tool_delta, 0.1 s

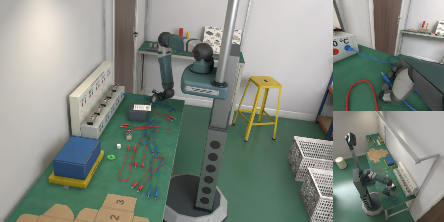R -48 1027 2018, -59 81 -1, -1 0 100, 11, tips 18 26 106, 18 60 108, 6 44 74. Base. Camera 1824, 4 47 88, 100 -8 0

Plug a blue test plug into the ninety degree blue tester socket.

R498498502500500500499t499499500i500495500m500500500 B500500500
